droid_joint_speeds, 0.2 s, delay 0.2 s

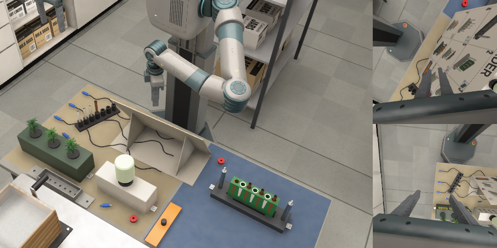R joints 112 59 -91 117 -71 101 -120, 495 -324 438, 0 0 -100, 0 100 0, 90. L joints 75 39 -79 133 82 -99 47, 435 148 230, 0 0 -100, 71 70 0, 21. Torso joints 814. Base. Camera 1415 825 1414, -59 -31 -74, -54 84 7

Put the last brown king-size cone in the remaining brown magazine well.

[0.00, 0.00, 0.00, 0.00, 0.00, 0.00, 0.00, 0.30, -0.05, -0.60, -0.08, -0.43, -0.14, -0.03, 0.46, 0.84, 0.000, 0.000, 0.000, 0.00]
